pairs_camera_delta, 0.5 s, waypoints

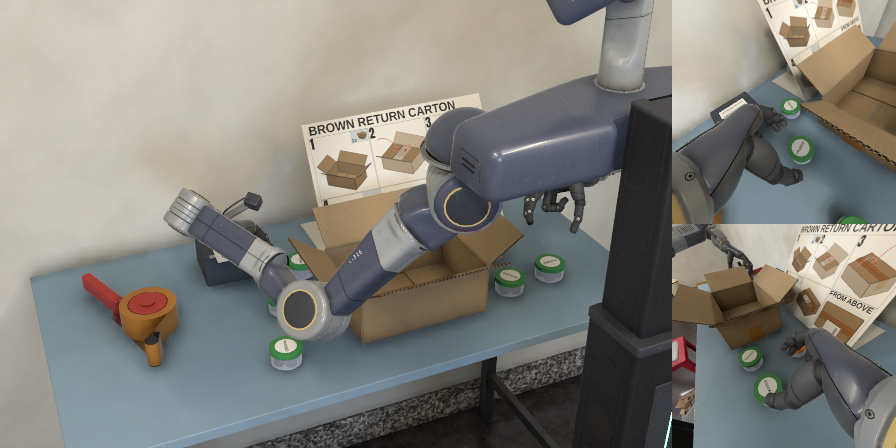R 440 -3 1861, -27 95 -13, -91 -21 36, 74, tips 15 3 124, 24 91 125, 6 92 125, -10 40 66, -22 39 60. L -136 82 1734, 45 79 42, -6 50 -86, 74, tips 15 -2 125, 24 -91 125, 6 -91 125, -9 -40 66, -21 -40 59. Base. Camera 1053, -2 -86 -51

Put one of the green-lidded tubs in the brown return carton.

R: position x=+4 y=+39 z=+2 rotation rx=+0.3 ry=-4.9 rz=-4.6 grip=-1 thumb thumb_x=+0 thumb_y=+1 thumb_z=+1 index index_x=+0 index_y=+0 index_z=+0 middle middle_x=+0 middle_y=-1 middle_z=+0 ring ring_x=+0 ring_y=+0 ring_z=+0 little little_x=+0 little_y=+0 little_z=+0 | L: position x=+12 y=+23 z=+38 rotation rx=-0.1 ry=+14.9 rz=+3.1 grip=+1 thumb thumb_x=+0 thumb_y=+0 thumb_z=+0 index index_x=+0 index_y=+0 index_z=+0 middle middle_x=+0 middle_y=-1 middle_z=+0 ring ring_x=+0 ring_y=+0 ring_z=+0 little little_x=+0 little_y=+0 little_z=+0 | base forward=+0 left=+0 turn_left=+0.0
